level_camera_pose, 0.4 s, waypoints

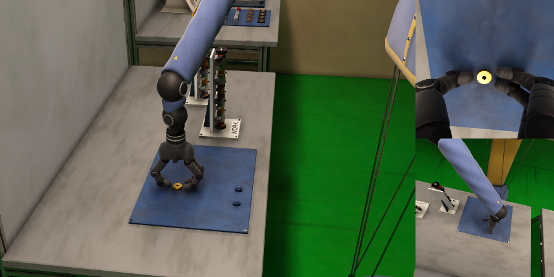R -101 1014 1416, 0 100 0, 100 0 -5, 40, tips 0 -32 158, 15 30 160, -15 30 160. Base. Camera 1022, 0 51 86, 100 0 0
R475753604500600500600500495040t500500500i500500500m500500500 B500500500

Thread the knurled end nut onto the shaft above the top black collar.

R475753604500600500600500494030t500505500i500494500m500495500
